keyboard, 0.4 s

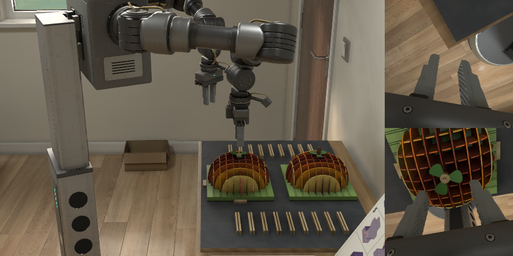R 141 702 1579, 0 100 0, 1 0 -100, 54. L 54 703 1951, 0 100 0, -69 0 -72, 26. Base. Camera 888, -1 39 92, 100 2 0

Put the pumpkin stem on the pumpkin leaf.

R> s1 L> d1 s1 B 0 0 -4.9
